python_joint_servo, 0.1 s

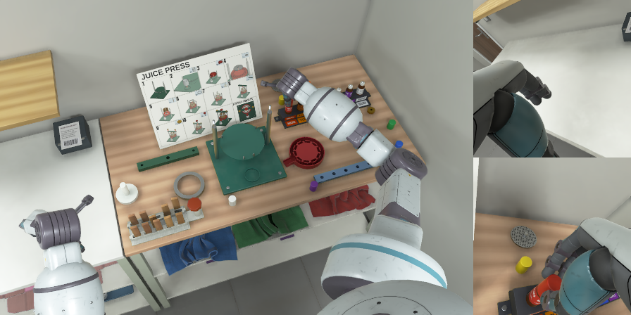R joints -3 59 25 85 24 -84 67, 436 -904 112, 1 -1 -100, 8 -100 1, 16, tips 21 40 152, 34 76 154, 9 76 154. L joints 69 13 -48 86 27 -94 45, 808 -33 291, 0 0 -100, -100 0 0, 119, tips 21 14 152, 30 -130 154, 6 -130 154. Torso joints 568. Base. Camera 157 163 1406, 23 -48 -84, -91 -41 -1
right.servo_j([-0.060, 1.030, 0.439, 1.485, 0.413, -1.467, 1.177])
right.gripper.move(0.016)
right.move_thumb(0.021, 0.040, 0.152)
right.move_index(0.034, 0.076, 0.154)
right.move_middle(0.009, 0.076, 0.154)
left.servo_j([1.204, 0.221, -0.841, 1.494, 0.467, -1.638, 0.789])
left.gripper.move(0.119)
left.move_thumb(0.021, 0.014, 0.152)
left.move_index(0.030, -0.130, 0.154)
left.move_middle(0.006, -0.130, 0.154)
torso.move(0.568)
base.move(0.000, 0.000, 0.000)

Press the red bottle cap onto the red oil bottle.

right.servo_j([-0.059, 1.021, 0.432, 1.475, 0.407, -1.455, 1.178])
right.gripper.move(0.001)
right.move_thumb(0.023, 0.060, 0.145)
right.move_index(0.032, 0.066, 0.151)
right.move_middle(0.008, 0.067, 0.150)
left.servo_j([1.203, 0.221, -0.841, 1.493, 0.467, -1.637, 0.789])
left.move_thumb(0.021, 0.013, 0.152)
